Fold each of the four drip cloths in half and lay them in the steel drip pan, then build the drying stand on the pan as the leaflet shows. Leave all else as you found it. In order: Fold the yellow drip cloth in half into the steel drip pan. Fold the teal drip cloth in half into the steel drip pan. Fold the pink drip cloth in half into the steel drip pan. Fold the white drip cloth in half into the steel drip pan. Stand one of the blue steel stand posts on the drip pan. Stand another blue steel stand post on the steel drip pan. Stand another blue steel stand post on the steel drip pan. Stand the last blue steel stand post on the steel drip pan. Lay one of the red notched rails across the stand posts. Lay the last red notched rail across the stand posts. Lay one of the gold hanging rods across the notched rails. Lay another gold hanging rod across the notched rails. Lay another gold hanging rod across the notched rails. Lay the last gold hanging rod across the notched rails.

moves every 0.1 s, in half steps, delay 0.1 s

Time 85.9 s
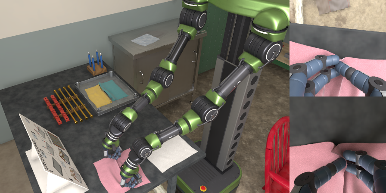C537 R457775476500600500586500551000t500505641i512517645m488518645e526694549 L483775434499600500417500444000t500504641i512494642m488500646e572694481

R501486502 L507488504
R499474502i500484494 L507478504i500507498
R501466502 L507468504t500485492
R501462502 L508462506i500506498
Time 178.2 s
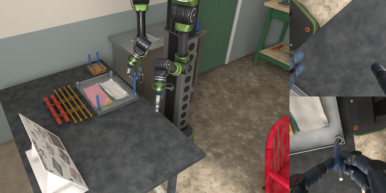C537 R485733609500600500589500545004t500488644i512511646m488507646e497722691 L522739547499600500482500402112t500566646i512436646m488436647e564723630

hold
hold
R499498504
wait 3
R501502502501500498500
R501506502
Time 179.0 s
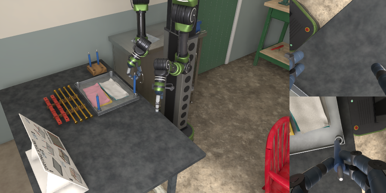C537 R484733610500600500589500545004t500488644i512511646m488507646e496722691 L522739547499600500482500402112t500566646i512436646m488436647e564723630

R502508501503500497500
R502510501503500497500
R502510501503500495500
R502510501503500495500
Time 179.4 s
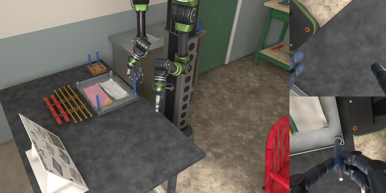C537 R485735610502600502589498545004t500488644i512511646m488507646e496722691 L522739547499600500482500402112t500566646i512436646m488436647e564723630

hold
hold
hold
hold
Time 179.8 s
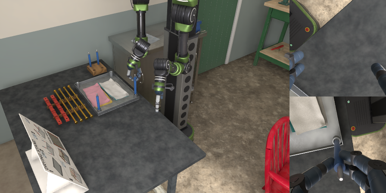C537 R485736609504600503589495545004t500488644i512511646m488507646e496722691 L522739547499600500482500402112t500566646i512436646m488436647e564723630

R499502502
R499504502
R499508502
R501508504
R501510504
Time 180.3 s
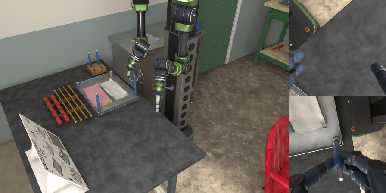C537 R485737610504600503589495545004t500488644i512511646m488507646e496722691 L522739547499600500482500402112t500566646i512436646m488436647e564723630

R501512502
R501514502
R501516502
R501518504
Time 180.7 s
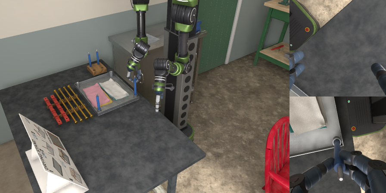C537 R485739609504600503589496545004t500488644i512511646m488507646e496722693 L522739547499600500482500402112t500566646i512436646m488436647e564723630

R501520504
R501518502
R501516502
R501510502
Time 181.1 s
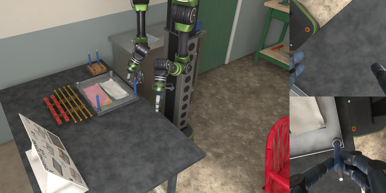C537 R485743609504600503589495545004t500488644i512511646m488507646e496723694 L522739547499600500482500402112t500566646i512436646m488436647e564723630

hold
hold
hold
R501504502
R501508502
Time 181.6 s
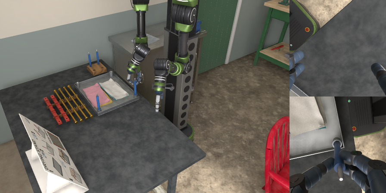C537 R485744609504600503589496545004t500488644i512511646m488507646e496723695 L522739547499600500482500402112t500566646i512436646m488436647e564723630

R501512502
R501510504
R501510504
R501508504i500485493m500493497
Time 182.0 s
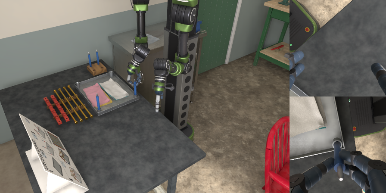C537 R485746610504600503589495545004t500488644i512511646m488507646e496723695 L522739547499600500482500402112t500566646i512436646m488436647e564723630

R501508502
R501506502
R501506502
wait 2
R501502504
Rt500509497i500489495m500495498
R501500504t500503499i500496498m500498499
Rt500499500i500501500m500501500
Rt500498500i500502500m500502500
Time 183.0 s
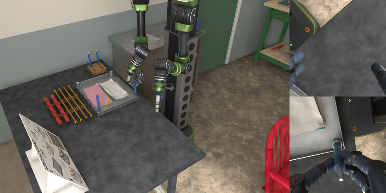C537 R485746610504600503589496545005t500488645i512511646m488507646e496723696 L522739547499600500482500402112t500566646i512436646m488436647e564723630

Rt500497500i500503500m500503500
Rt500496500i500504500m500505500
R501500502t500486500i500513499m500518500
Rt500488501i500513500m500517501
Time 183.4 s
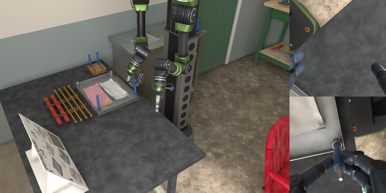C537 R485747610504600503589495545012t500484645i512515646m488511646e496723696 L522739547499600500482500402112t500566646i512436646m488436647e564723630

Rt500492501i500510500m500513501
Ri500504501
Rm500501500
hold
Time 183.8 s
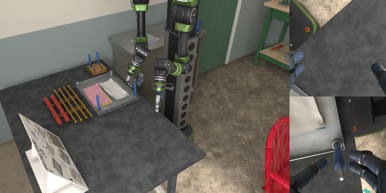C537 R485747609504600503589495545035t500473646i512526647m488526647e496723696 L522739547499600500482500402112t500566646i512436646m488436647e564723630

R501496502
R501482502
R501466504
R501452504
R501448504
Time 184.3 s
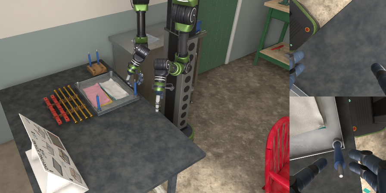C537 R485743610504600503589496545035t500474646i512526647m488525647e496723694 L522739547499600500482500402112t500566646i512436646m488436647e564723630

R501446502
R501450502
R501464502
R501478502
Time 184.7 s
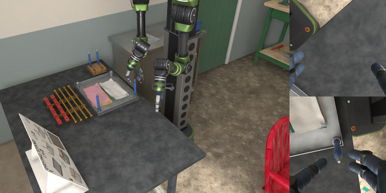C537 R485734609504600503589496545035t500474646i512526647m488525647e496722690 L522739547499600500482500402112t500566646i512436646m488436647e564723630

hold
hold
hold
R495492510
R487482518
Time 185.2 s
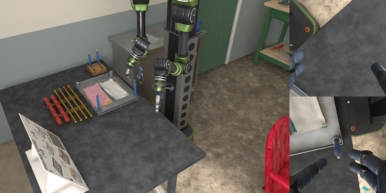C537 R485734610504600503589496545035t500474646i512526647m488525647e496722690 L522739547499600500482500402112t500566646i512436646m488436647e564723630

R477474528
R471468535
R465472539
R463476544500502500500
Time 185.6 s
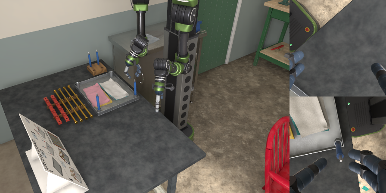C537 R481730614504600503589495545035t500474646i512526647m488525647e495722691 L522739547499600500482500402112t500566646i512436646m488436647e564723630

R459484547500508500500
R457490552501514502500
R451496556501518502500
R448498559501520502500
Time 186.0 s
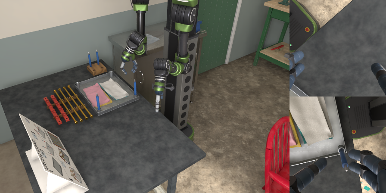C537 R474727621504600502591496541035t500474646i512526647m488525647e494723696 L522739547499600500482500402112t500566646i512436646m488436647e564723630

R445498562501522502500
R442498565501524502500
R439498570501524502500
R436498573501524502500
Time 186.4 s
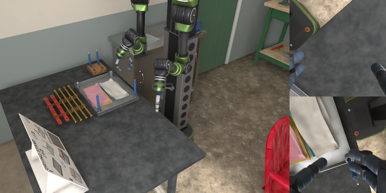C537 R465727631503600502596496529035t500474646i512526647m488525647e493724702 L522739547499600500482500402112t500566646i512436646m488436647e564723630

R434498575501526502500
R432498576501526502500
R431498578501528502500
R429498579501526504500
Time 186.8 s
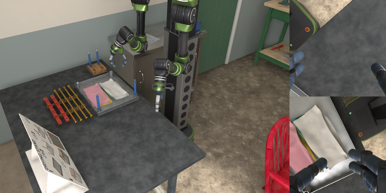C537 R453727643503600501599496515035t500474646i512526647m488525647e494724708 L522739548499600500482500402112t500566646i512436646m488436647e564723630

R428498581501528504500
R426498584501528504500
R426498584501528502500
R424498584501526502500
